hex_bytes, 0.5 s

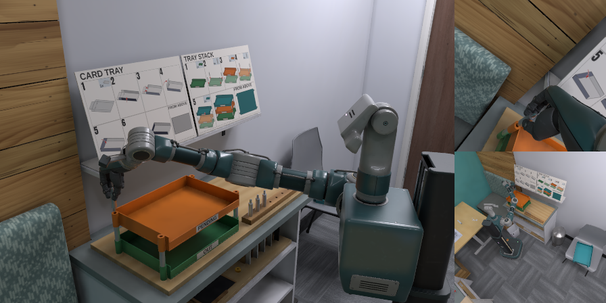R -337 545 1044, -11 99 5, -78 -12 61, 7, tips 15 34 124, 21 54 125, 3 57 125, -13 50 122, -27 52 110. Base. Camera 1566, 0 36 93, 100 0 0

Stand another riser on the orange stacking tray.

7F77EE8E1800800800FFF800800800800800800800800800800800800800800800800800800
